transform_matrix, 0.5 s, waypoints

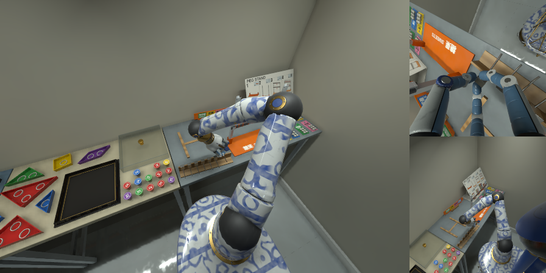R 421 -152 93, -3 -56 -83, 6 83 -56, 9, tips 0 -11 145, 12 5 146, -13 6 145. Base. Head -22 48. Camera 13 122 738, 62 -25 -74, -38 -93 0
matrix: -0.998 0.063 -0.030 0.421 0.069 0.825 -0.560 -0.152 -0.011 -0.561 -0.828 0.093; gripper: 0.009; thumb: 0.000 -0.011 0.145; index: 0.012 0.005 0.146; middle: -0.013 0.006 0.145
base: 0.000 0.000 0.000
head: -0.384 0.839

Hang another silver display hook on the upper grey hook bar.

matrix: -1.000 0.023 -0.017 0.404 0.028 0.846 -0.532 -0.244 0.002 -0.533 -0.846 0.261; gripper: 0.000; thumb: 0.000 -0.009 0.144; index: 0.004 0.002 0.142; middle: -0.006 0.003 0.142
